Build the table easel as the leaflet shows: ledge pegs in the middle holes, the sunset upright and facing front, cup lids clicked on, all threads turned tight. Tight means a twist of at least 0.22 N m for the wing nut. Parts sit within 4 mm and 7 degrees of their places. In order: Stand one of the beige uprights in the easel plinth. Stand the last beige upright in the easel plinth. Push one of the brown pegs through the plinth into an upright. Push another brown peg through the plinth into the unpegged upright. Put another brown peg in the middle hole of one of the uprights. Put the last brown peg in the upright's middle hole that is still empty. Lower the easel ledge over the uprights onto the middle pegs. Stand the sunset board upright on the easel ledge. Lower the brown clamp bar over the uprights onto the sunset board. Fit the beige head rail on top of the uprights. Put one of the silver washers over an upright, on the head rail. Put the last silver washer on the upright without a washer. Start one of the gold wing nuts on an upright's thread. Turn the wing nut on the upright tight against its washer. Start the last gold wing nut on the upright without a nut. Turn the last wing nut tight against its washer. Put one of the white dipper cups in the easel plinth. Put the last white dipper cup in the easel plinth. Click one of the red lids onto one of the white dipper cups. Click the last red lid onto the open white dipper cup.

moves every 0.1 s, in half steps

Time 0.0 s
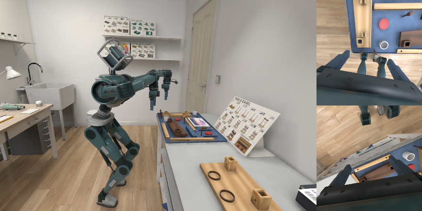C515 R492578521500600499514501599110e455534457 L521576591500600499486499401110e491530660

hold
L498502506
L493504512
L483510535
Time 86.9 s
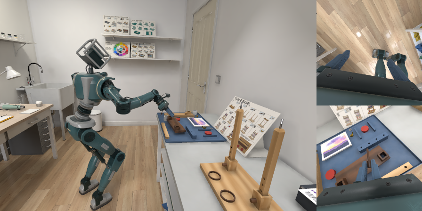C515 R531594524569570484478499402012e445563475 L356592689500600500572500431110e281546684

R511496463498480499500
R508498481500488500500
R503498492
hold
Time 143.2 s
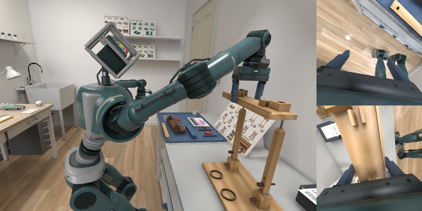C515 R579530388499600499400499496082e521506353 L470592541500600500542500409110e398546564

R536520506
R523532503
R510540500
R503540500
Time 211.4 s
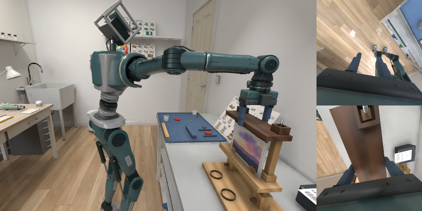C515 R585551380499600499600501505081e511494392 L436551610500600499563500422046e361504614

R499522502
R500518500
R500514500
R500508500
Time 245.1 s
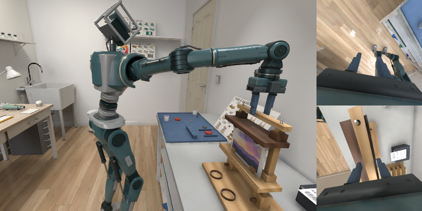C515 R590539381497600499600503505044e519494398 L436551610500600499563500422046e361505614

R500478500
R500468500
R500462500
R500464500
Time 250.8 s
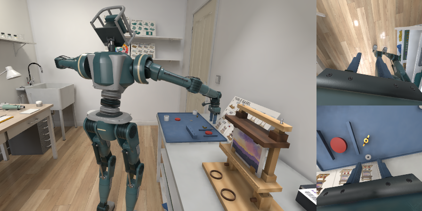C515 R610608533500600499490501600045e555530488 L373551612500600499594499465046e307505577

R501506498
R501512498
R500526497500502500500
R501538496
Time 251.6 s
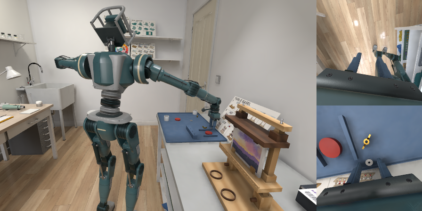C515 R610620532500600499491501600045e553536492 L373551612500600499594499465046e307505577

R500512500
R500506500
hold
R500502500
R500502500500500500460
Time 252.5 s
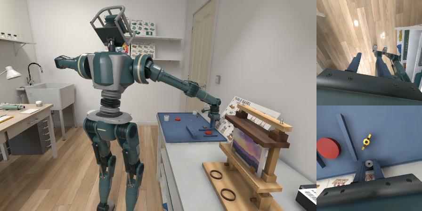C515 R610621532500600499491501600021e553537493 L373551612500600499594499465046e307505577

hold
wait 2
R500496500
R500490500
R501476498
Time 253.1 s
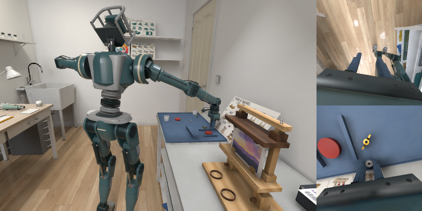C515 R610620532500600499491501600021e553537493 L373551612500600499594500465046e307505577

R500464497500502500500
R497452488500506500500
R495444473500510500500
R492440448499518502500
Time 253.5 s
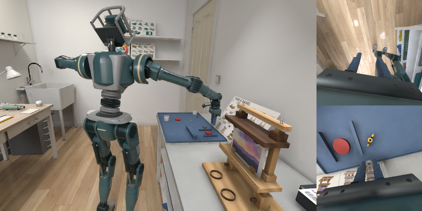C515 R609609527501600499497501600021e555529485 L373551612500600499594500465046e307505577

R489438430500524503500
R486434420502528501500
R484434416500530500500
R483434415499532502500
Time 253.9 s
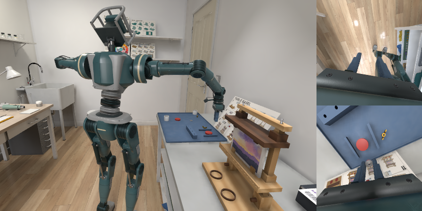C515 R607597512501600499515501599021e555504474 L373551612500600499594500465046e307505577

R484432414500532503500
R487432413502532501500
R487434413500532500500
R487436413499532502500
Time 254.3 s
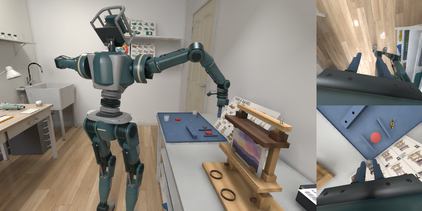C515 R603581491500600499542501591021e549482470 L373551612500600499594500465046e307505577

R485436412499530502500
R485436412500530500500
R485438412500532500500
R485440412499534502500
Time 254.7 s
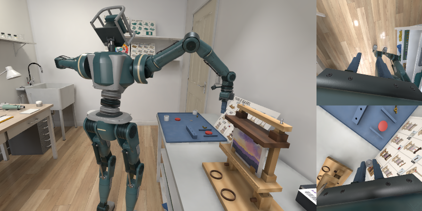C515 R600567472499600499562501578021e540470464 L373551612500600499594499465046e307505577

R485440412499534502500
R487440410500534500500
R485440409500534500500
R484440411500534500500
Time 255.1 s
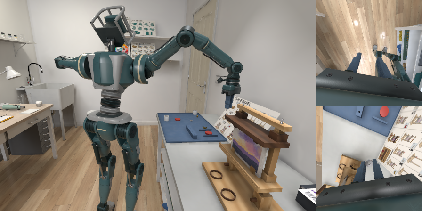C515 R596554452499600500580501559021e532464459 L373551612500600499594499465046e307505577

R484440411499534502500
R485442412499534502500
R487442410500534500500
R487442410500534500500
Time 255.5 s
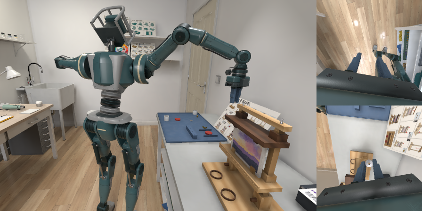C515 R593541433499600500593501537021e526462455 L373551612500600499594499465046e307505577

R485440409497534500500
R484444411497534500500
R484448411500532500500
R486460415500526500500
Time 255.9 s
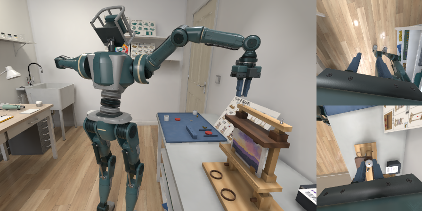C515 R589529413499600500599501513021e525465451 L373551612500600499594499465046e307505577

R490474423500522500500
R494486447499514502500
R495494471499506502500
R497498488497502500500
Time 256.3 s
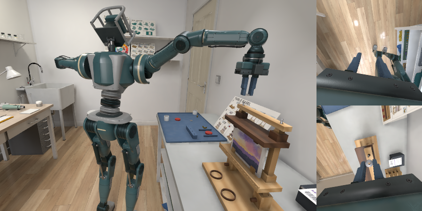C515 R588526403498600500600502504021e527472447 L373551612500600499594499465046e307505577

hold
hold
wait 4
R502502501
R500506503501500498500
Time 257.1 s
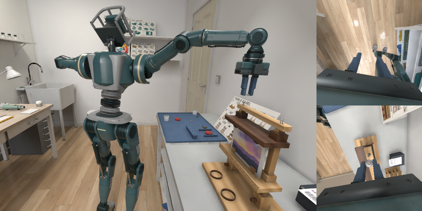C515 R588526403498600499600502504021e527472447 L373551612500600499594500465046e307505577

R499514507
R500520510501500498500
R500526510501500498500
R501526508
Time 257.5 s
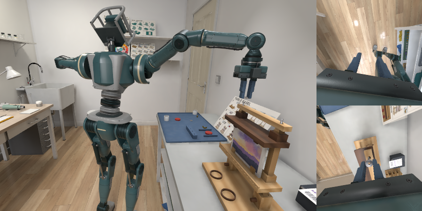C515 R588529405499600500600501504021e526471447 L373551612500600499594500465046e307505577

R500522503
R500518500
R500512500
hold
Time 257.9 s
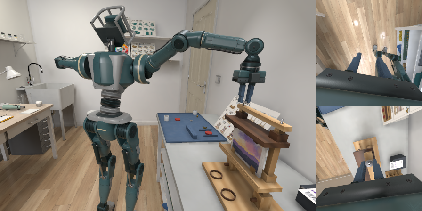C515 R588534406500600500600500504021e525471446 L373551612500600499594499465046e307505577

hold
hold
R500502500
R500504500
R502508501
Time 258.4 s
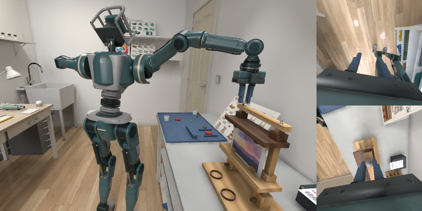C515 R588535406500600500600500504021e525471446 L373551612500600499594499465046e307505577

R503510500
R503512500e506502502
R501510498e505502504
R500508500
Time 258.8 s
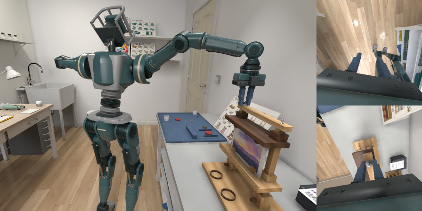C515 R588537406500600500600500504021e526472446 L373551612500600499594500465046e307505577

R500504500
hold
hold
R500500500500500500515
R500498500
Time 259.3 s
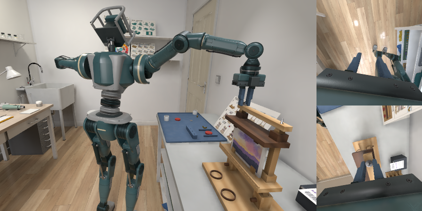C515 R588538406500600500600500504025e526472446 L373551612500600499594499465046e307505577

R500494500
R500490500
R500478500
R500468500
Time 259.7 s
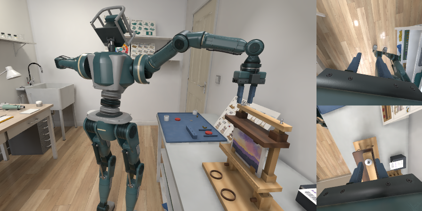C515 R588534406500600500600500504036e526471447 L373551612500600499594500465046e307505577

R500464500
R500466500
R500476500
R500486500
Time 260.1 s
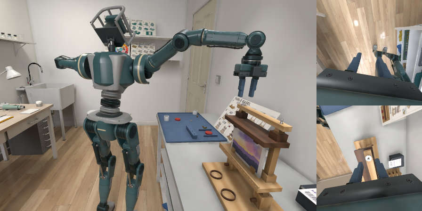C515 R588528406500600500600500504036e526470447 L373551612500600499594500465046e307505577

hold
hold
hold
R501502508501502498508
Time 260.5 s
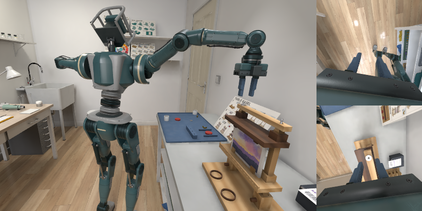C515 R588527406500600500600500504036e526470448 L373551612500600499594500465046e307505577

R501506521501506498500
R502512545500510500500
R504518569499516502500
R503524589500518500500
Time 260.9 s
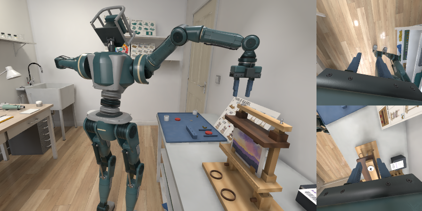C515 R589531417500600500600500494044e524464451 L373551612500600499594500465046e307505577

R502528598500518500500e494452543
R499530601502518501500e497456549
R495530603502516501500e498462547
R495528603500514500500e497468546
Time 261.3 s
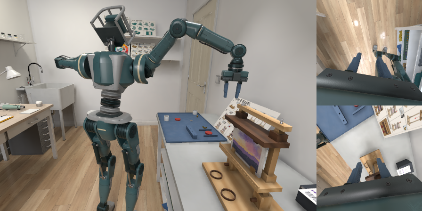C515 R589536437500600500599500483044e523454461 L373551612500600499594500465046e307505577

R493528602500514500500e501474547
R493528602503514500500e506478548
R493530602503512500500
R493530602500512500500
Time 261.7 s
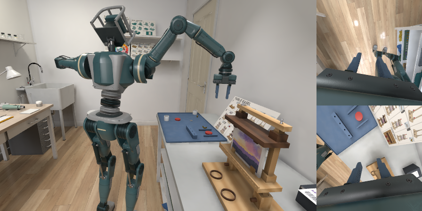C515 R587543459500600500596500473044e524449472 L373551612500600499594500465046e307505577

R492530603500514500500
R494528605502514501500
R495528603502514501500
R493530602500514500500
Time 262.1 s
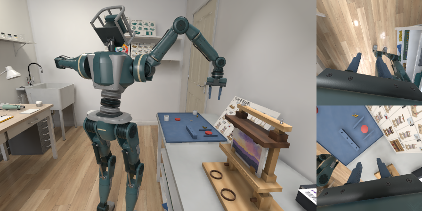C515 R586550484500600499592500462044e527447484 L373551612500600499594500465046e307505577

R493530602501512498500
R493530602501512498500e517510534
R493530602502514501500e519516518
R493530602502512501500e523520516
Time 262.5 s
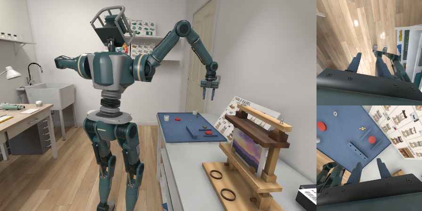C515 R584557506500600499588500453044e531449492 L373551612500600499594500465046e307505577

R492528603500512500500e526522518
R491528602500510500500e529526518
R491528602503510500500e532530520
R491530602503510500500e533536523
